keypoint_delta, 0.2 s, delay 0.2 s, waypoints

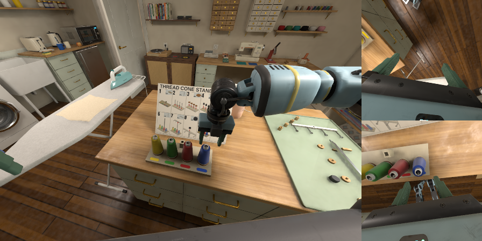R 115 378 294, -2 100 -3, 99 1 -12, 60. L -415 254 94, 1 100 0, -86 1 -51, 110. Base. Camera 565, 0 67 74, 100 0 0

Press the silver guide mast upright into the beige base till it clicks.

R501501501499499499499499499 L500500501501500499501499499 B486475530
